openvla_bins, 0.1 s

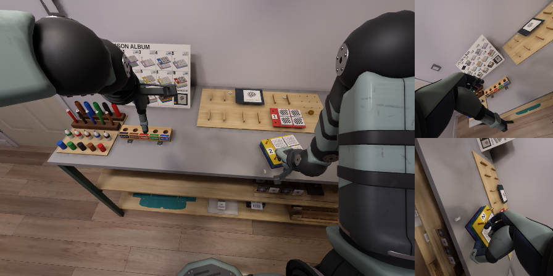R 267 100 660, 22 61 77, -19 -74 64, 19, tips 13 18 91, 14 61 91, 5 37 62, -9 34 55. L -149 -57 441, 0 63 77, 21 76 -62, 81, tips 13 10 103, 18 -89 104, 3 -89 105, -11 -90 102. Base. Camera 1458, 0 -63 -77

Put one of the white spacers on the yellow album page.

120 130 137 134 134 125 61 128 128 128 128 128 128 128 128 128 128 128 128 128 128 128 128 128 128 255 128 128 128 128 128 128 128 128 128 128 128 128 128 128 128
